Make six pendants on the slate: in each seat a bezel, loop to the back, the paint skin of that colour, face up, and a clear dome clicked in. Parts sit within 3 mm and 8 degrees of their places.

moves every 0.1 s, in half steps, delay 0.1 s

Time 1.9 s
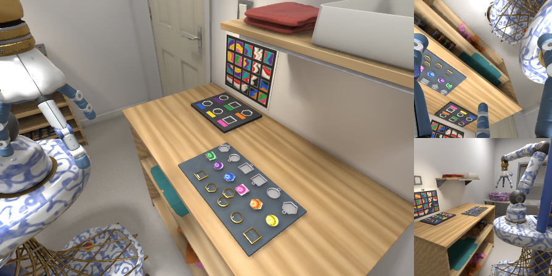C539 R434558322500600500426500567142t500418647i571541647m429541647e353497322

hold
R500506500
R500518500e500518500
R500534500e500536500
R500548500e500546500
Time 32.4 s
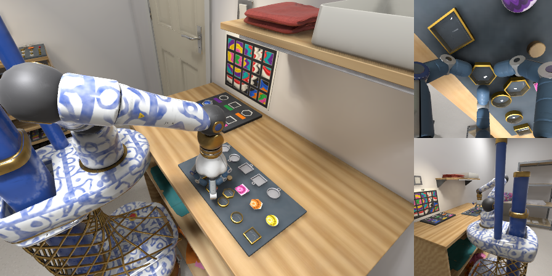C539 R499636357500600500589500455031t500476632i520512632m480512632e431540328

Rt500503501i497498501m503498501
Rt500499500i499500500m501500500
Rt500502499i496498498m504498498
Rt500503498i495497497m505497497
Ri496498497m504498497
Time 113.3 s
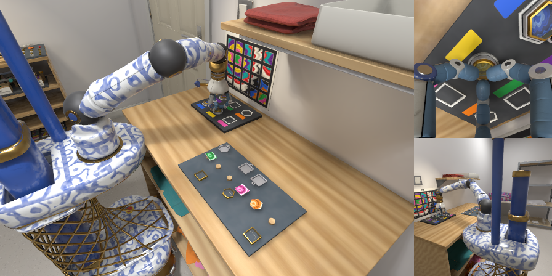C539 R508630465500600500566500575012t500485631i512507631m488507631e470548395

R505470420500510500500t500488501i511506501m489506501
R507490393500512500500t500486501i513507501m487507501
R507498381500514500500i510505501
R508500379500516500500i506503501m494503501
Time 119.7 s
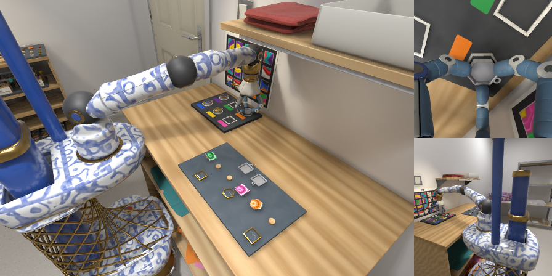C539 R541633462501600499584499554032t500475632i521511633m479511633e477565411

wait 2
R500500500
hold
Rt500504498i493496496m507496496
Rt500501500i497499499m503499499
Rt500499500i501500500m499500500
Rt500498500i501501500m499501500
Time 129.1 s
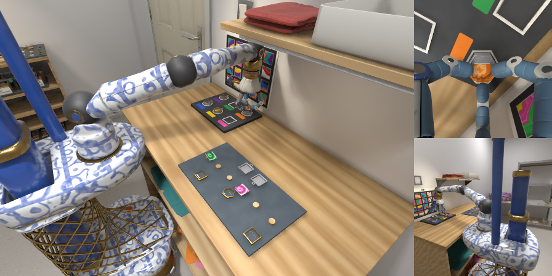C539 R541629462500600500583500555026t500478633i518510632m483510633e477565412

hold
hold
R501508498500502500500
R503516497500504500500
R503518499
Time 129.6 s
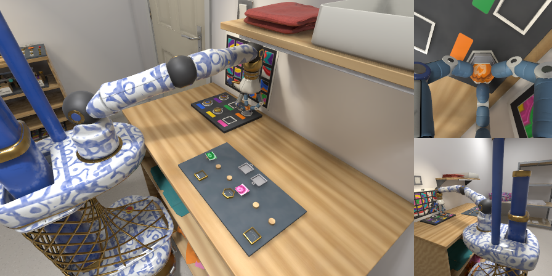C539 R541631462500600500584500554026t500478633i518510632m483510633e477566412

R502514501
R500510500
R500508500
hold
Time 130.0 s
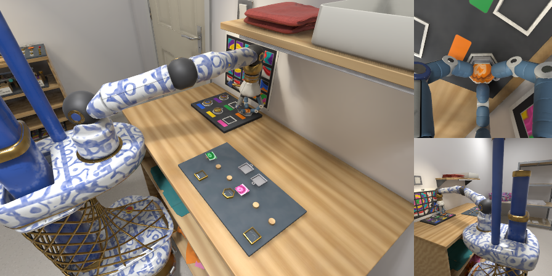C539 R541633462500600500584500554026t500478633i518510632m483510633e477567412

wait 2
Rt500503499i496497498m504498498
Rt500501500i499500500m501500500
Rt500499500i501501500m499501500
Rt500498500i502501500m498501500
Rt500497500i503501500m497501500
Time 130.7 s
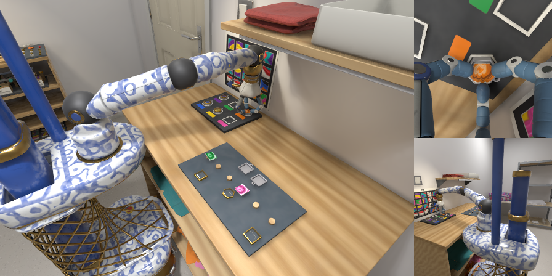C539 R541634462500600500584500554027t500477633i518511632m482511633e478567412

Rt500496500i505502500m495503500
Ri504502500
hold
Ri501501500
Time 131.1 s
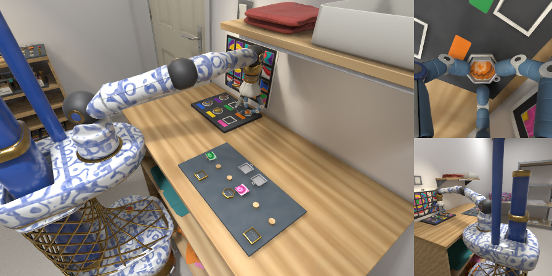C539 R541634462500600500584500554036t500473633i523513633m477513633e478567412

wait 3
R499482497t500495500i505503500m496502500
R499464491m495503500
R495460464
R490470432
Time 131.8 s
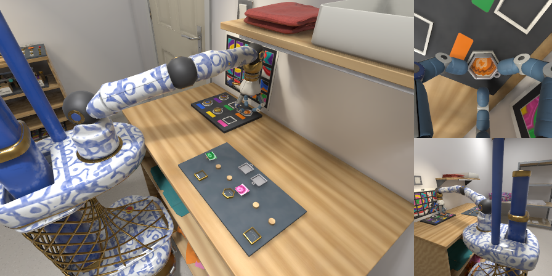C539 R541630461500600500584500554044t500470633i526515633m474515633e477565411

R485482398
R483492382
R482498373
R481498371
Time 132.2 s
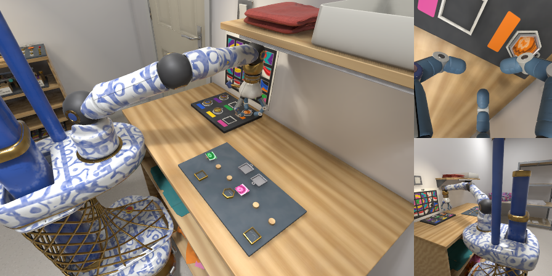C539 R538626439500600500584500554048t500468633i528516633m472516633e473555387

R481500371499498502500
R481500371
R481498371
R481500371
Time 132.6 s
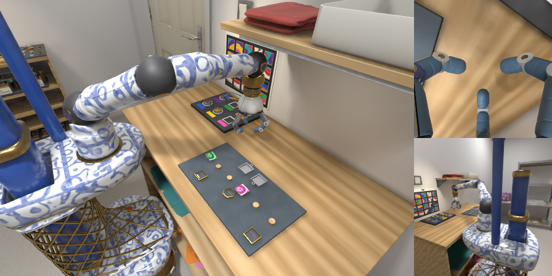C539 R533626412500600500584500554048t500468633i528516633m472516633e464551367

R481500375e454486435
R483500378
R485498394
R489502412
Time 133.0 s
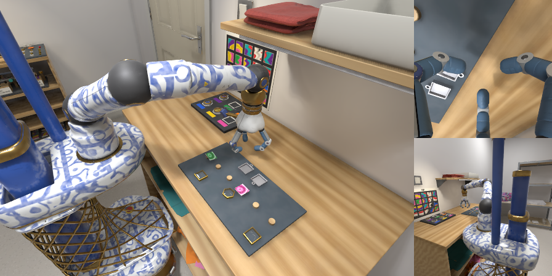C539 R529626389500600500584500554048t500468633i528516633m472516633e456549357

R493512446
R495522474
R498518493
hold
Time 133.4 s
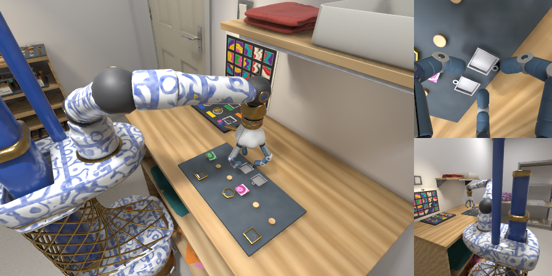C539 R527629376499600500584500554048t500468633i528516633m472516633e452551351

R500500500
hold
R500502500
R499516502501498498500
R499530502
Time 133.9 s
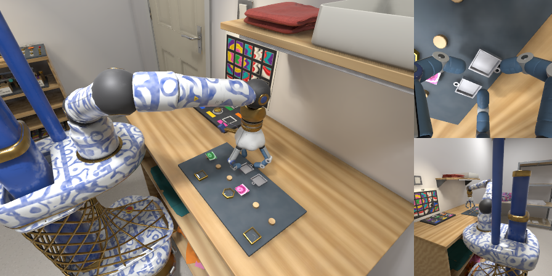C539 R527630376500600500584500554048t500468633i528516633m472516633e452551350

R500530500
R500520500
R500512500
R500506500
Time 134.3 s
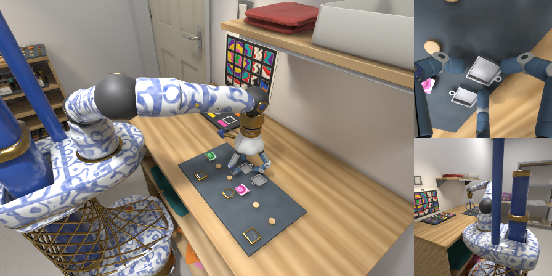C539 R527635376500600500583500555048t500468633i528516633m472516633e453553350

R500504500
hold
hold
hold
